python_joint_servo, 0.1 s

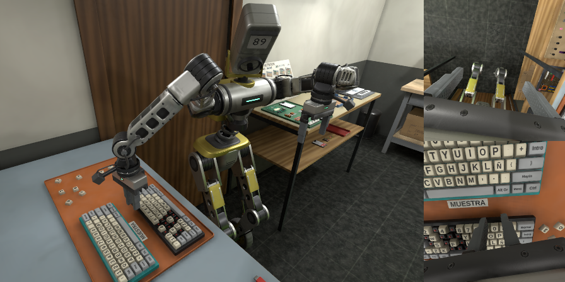R joints 131 21 111 110 56 48 -36, 200 -558 63, 0 0 -100, -96 -28 -1, 25. L joints 111 16 -84 91 -69 101 -102, 398 13 243, 0 0 -100, 0 -100 0, 110. Torso joints 379. Base. Camera 822 -720 619, -71 52 -47, 57 82 4
right.servo_j([2.294, 0.365, 1.939, 1.920, 0.983, 0.838, -0.633])
right.gripper.move(0.025)
left.servo_j([1.934, 0.278, -1.459, 1.584, -1.212, 1.767, -1.778])
left.gripper.move(0.110)
torso.move(0.379)
base.move(0.000, 0.000, 0.000)

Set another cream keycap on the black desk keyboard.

right.servo_j([2.349, 0.533, 1.837, 1.807, 0.910, 0.853, -0.832])
